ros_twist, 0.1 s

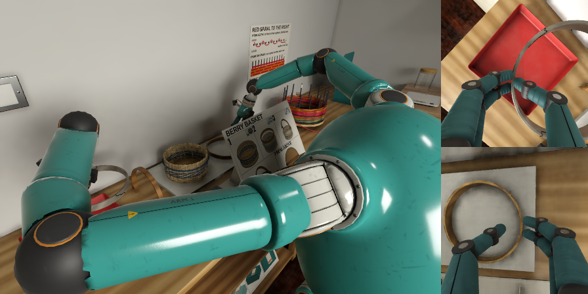R 655 -286 83, 28 12 -95, 6 -99 -11, 26, tips 0 -22 145, 12 21 147, -12 21 147. L 526 476 172, 25 21 -95, 69 -72 2, 0, tips 0 6 142, 12 -9 145, -12 -10 145. Base. Camera -58 541 609, 62 -61 -50, -71 -71 0

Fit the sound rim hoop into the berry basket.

right_twist: {linear: {x: 0.001, y: -0.001, z: -0.007}, angular: {x: 0.00, y: 0.00, z: 0.00}}
right_gripper: {position: 0.026}
right_thumb: {thumb_x: 0.000, thumb_y: 0.000, thumb_z: 0.000}
right_index: {index_x: 0.000, index_y: 0.000, index_z: 0.000}
right_middle: {middle_x: 0.000, middle_y: 0.000, middle_z: 0.000}
left_twist: {linear: {x: -0.033, y: 0.125, z: -0.182}, angular: {x: 0.04, y: 0.00, z: 0.22}}
left_gripper: {position: 0.000}
left_thumb: {thumb_x: 0.000, thumb_y: 0.000, thumb_z: 0.000}
left_index: {index_x: 0.000, index_y: 0.000, index_z: 0.000}
left_middle: {middle_x: 0.000, middle_y: 0.000, middle_z: 0.000}
cmd_vel: {linear: {x: 0.000, y: 0.000}, angular: {z: 0.00}}
